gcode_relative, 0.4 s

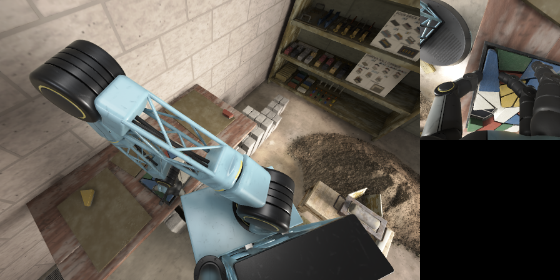R 314 297 65, 7 10 -99, 64 76 12, 31, tips 0 -27 176, 30 95 176, 0 27 178, -30 98 175. Base. Camera 5 182 1024, 49 -17 -85, -32 -95 0

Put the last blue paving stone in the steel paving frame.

G91 G1 X-1.9 Y-1.5 Z-9.3 A4.9 B-7.0 C-0.4 S16.2
